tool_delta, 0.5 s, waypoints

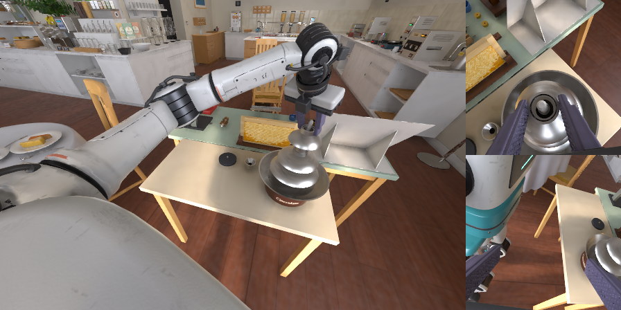R 308 164 -63, -60 67 43, 39 -22 90, 128. L 248 271 435, 36 87 32, 66 0 -75, 45. Base. Head 34 42. Camera 602, 0 67 74, 100 0 0

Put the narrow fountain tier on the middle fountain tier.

R500500500 L483500531500500500490 B500500500 E500500
